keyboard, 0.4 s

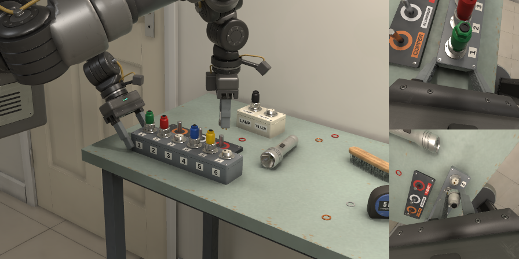R 74 583 1378, 0 100 0, 4 0 -100, 27. L -137 703 1533, 49 79 -38, -61 0 -79, 70. Base. Camera 723, 0 40 92, 100 -1 0

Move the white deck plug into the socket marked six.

R> d4 f8 s3 x27 L> x10
